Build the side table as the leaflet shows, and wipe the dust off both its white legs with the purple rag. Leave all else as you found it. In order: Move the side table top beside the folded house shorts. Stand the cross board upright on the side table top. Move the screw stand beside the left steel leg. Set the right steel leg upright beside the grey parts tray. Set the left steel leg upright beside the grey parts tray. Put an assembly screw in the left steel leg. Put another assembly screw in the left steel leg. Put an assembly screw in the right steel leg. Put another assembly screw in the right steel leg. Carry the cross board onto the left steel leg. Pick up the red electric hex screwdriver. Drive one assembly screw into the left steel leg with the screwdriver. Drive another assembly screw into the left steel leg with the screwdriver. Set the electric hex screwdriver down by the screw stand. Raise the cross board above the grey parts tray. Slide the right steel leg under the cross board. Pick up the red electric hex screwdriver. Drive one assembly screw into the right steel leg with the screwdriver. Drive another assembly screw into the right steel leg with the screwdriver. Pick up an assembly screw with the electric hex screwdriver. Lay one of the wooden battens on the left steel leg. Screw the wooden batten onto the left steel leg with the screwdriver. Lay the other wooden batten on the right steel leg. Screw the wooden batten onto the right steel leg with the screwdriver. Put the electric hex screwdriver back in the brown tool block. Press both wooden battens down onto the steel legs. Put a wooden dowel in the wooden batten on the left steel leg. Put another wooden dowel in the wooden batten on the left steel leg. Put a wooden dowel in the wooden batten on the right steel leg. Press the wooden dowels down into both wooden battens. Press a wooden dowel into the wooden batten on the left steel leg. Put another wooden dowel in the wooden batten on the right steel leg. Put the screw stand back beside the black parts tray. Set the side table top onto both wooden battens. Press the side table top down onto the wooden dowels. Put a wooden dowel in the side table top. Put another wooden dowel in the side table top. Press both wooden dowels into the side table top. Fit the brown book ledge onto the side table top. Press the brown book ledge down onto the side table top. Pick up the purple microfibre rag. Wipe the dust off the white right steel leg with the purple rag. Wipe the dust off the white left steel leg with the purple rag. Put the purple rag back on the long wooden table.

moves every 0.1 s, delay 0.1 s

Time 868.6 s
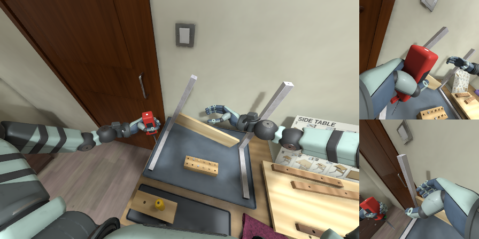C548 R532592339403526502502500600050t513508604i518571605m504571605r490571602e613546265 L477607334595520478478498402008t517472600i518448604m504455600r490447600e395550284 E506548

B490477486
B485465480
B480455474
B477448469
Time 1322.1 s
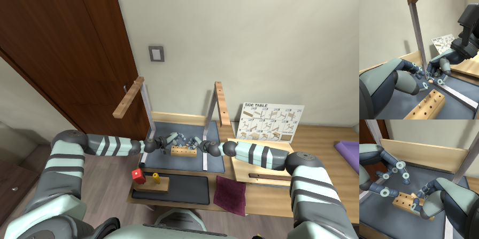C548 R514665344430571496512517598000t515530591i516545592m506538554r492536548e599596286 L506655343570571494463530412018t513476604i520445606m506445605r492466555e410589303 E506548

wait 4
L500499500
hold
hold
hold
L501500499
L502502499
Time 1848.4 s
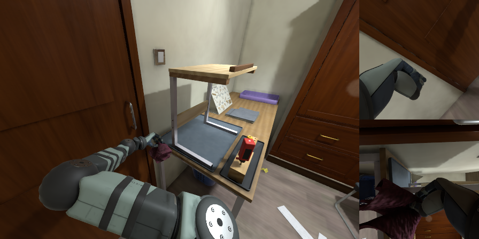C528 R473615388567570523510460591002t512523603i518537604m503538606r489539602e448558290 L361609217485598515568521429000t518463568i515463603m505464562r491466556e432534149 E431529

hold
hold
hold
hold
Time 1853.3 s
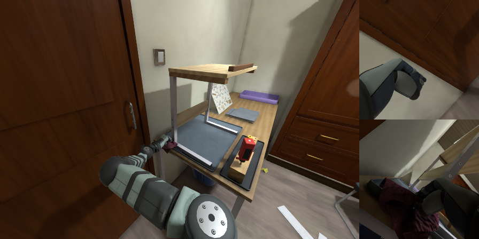C528 R484631414539567563546426549002t511523603i518537604m503539606r489539603e451580314 L361608217485598515568521429000t518463568i515463603m505464562r491466556e432534150 E431529

R523505482
R511505493
R497505505
R486505516
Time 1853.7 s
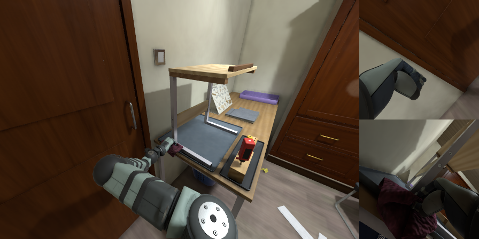C528 R490631409540567563546426549002t511523603i518537604m503539606r489540603e451578314 L361608218485598515568521429000t518463568i515463603m505464562r491466556e432534150 E431529

R478505522
R477505524
R481505523
R487505516
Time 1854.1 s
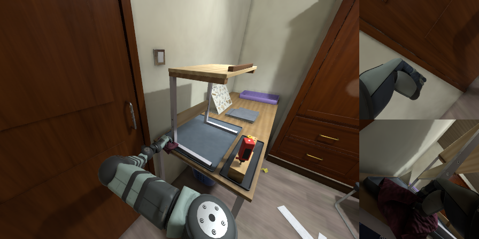C528 R481631417540567563546426549002t511523603i518537604m503539606r489539603e452583318 L361608218485598515568521429000t518463568i515463603m505464562r491466556e432534150 E431529

R493504509
hold
hold
R499504501
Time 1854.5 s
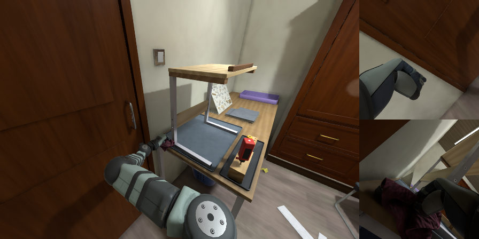C528 R478632421540567563546426550002t511523603i518537604m503539606r489540603e453585319 L361608217485598515568521429000t518463568i515463603m505464562r491466556e432534150 E431529

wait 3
R500502501498499499500
R500500501496499497500
R500495501493497492500
R500489502489495488500
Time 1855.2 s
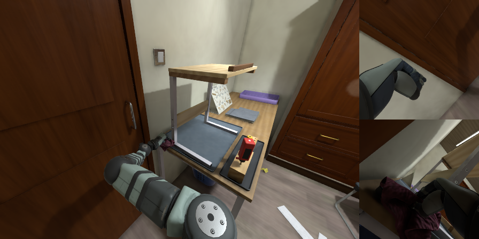C528 R478631421542568560540427555002t511523603i518537604m503539606r489539603e453583318 L361608217485598514568521429000t518463568i515463603m505464562r491466556e432534149 E431529

R500483502487495485500e497489493
R501481502486494484500e496489493
R501482501485494483500
R501484501485494483500
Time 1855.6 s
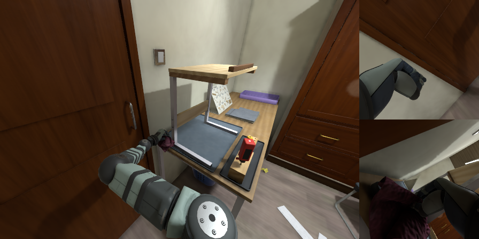C528 R479624421554568549518433572002t512523603i518537604m503539606r489539602e452579315 L361609217485598514568521429000t518463568i515463603m505464562r491466556e432534149 E431529

R501486503486494484500
R502488503486494484500
R502490502485494483500
R502491502485494483500
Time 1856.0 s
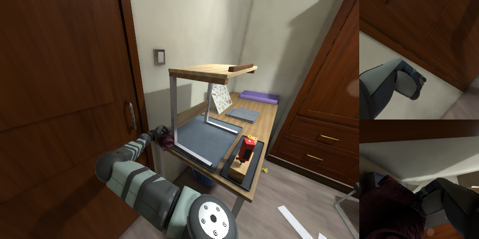C528 R479620422565564541499447585002t513523603i518537604m503538606r489539602e452575315 L361609217485598514568521429000t518463568i515463603m505464562r491466556e432534149 E431529

R501492503486494484500
R502492503486494484500
R502492502485494483500
R502491502485494483500
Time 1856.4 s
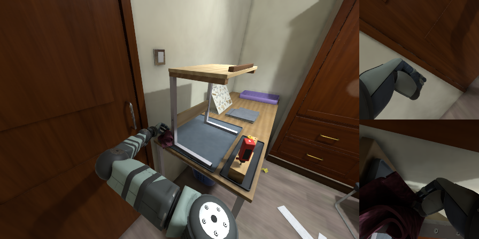C528 R480616423578553534478473594002t514523603i518537604m503538605r489539602e452573315 L361609217485598514568521429000t518463568i515463603m505464562r491466556e432534149 E431529

R502492502486494484500
R503493501487494485500
R505497500489495488500
R507501498492497492500
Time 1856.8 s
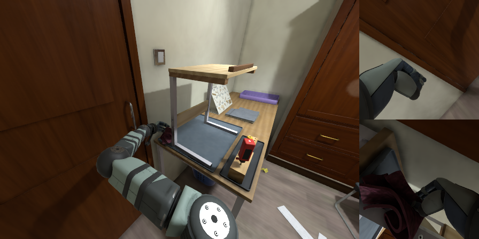C528 R482613424586541531467498594002t514523603i518537604m503537605r489539602e453572316 L361609217485598514568521429000t518463568i515463603m505464562r491466556e432534149 E431529

R508505496495499497500
R508506495
R507505496
R505503498
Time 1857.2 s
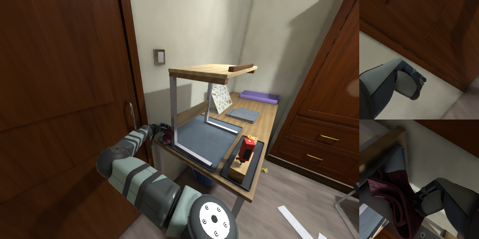C528 R484615422586540531466503594002t514523603i518537604m503537605r489539602e453572316 L361609217485598514568521429000t518463568i515463603m505464562r491466556e432534149 E431529

hold
R503501499499500500500
hold
hold
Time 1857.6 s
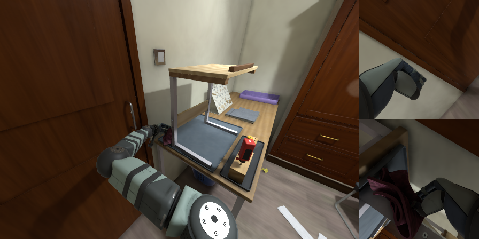C528 R485615422586540531465503594002t515523603i518537604m503537605r489539602e453572316 L361609217485598514568521429000t518463568i515463603m505464562r491466556e432534149 E431529

hold
R503502499
R503506499500500501500
R502515498499500502500
R503523498497500503500
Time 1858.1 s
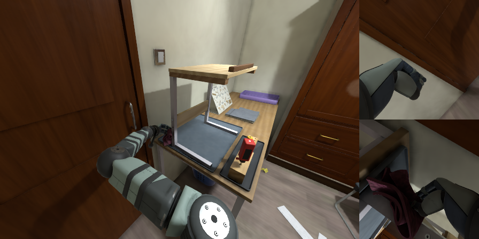C528 R485617422586541531465503594002t515523603i518537604m503537605r489539602e453572316 L361609217485598514568521429000t518463568i515463603m505464562r491466556e432534149 E431529

R503528499497500503500
R503529499497500503500t505541475
R503525498497500503500
R503517498
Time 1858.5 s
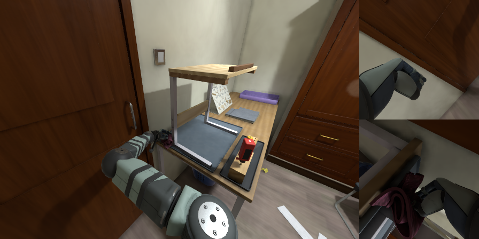C528 R485630422584546529465506593002t515523603i518537604m503537605r489539602e454577319 L361609217485598514568521429000t518463568i515463603m505464562r491466556e432534149 E431529

R502501498
R502487499501500499500
R503481499502500498500
R503482499502501498500
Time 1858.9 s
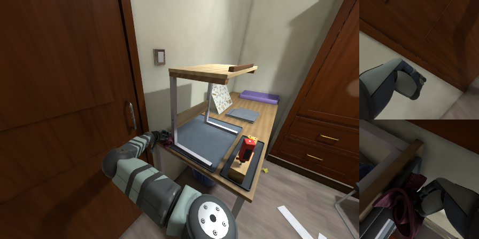C528 R485628422584546529464505593002t515523603i518537604m503537605r489539602e454576319 L361609217485598514568521429000t518463568i515463603m505464562r491466556e432534149 E431529

R503495499500501500500
R502510499499500501500e500509501
R502519499498500502500
R502519499498500502500
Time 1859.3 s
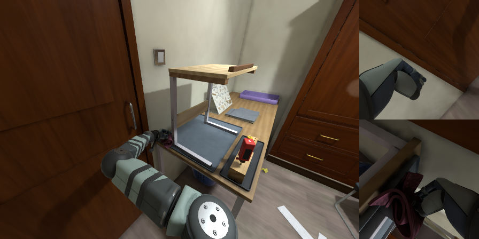C528 R484628422584546529465505593002t515523603i518537604m503537605r489539602e454576318 L361609217485598514568521429000t518463568i515463603m505464562r491466556e432534149 E431529

R503507499
R503493499500500499500
R502483499502500498500
R502479499502500498500
